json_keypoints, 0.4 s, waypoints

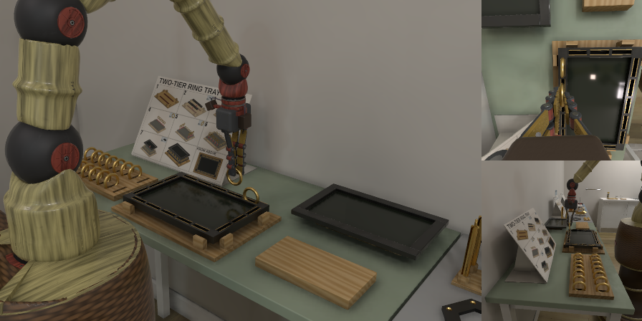R 582 61 109, 5 1 -100, -99 -10 -5, 7. Base. Camera -325 -807 635, 68 63 -37, 69 -73 2
{"arm": {"points": [575.9, 59.7, 228.4, 595.0, 62.0, 109.2, 568.1, 59.2, 107.9]}, "base": [0.0, 0.0, 0.000]}

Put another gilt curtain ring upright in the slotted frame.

{"arm": {"points": [574.7, 59.2, 211.2, 591.6, 60.4, 92.0, 571.7, 59.0, 90.8]}}
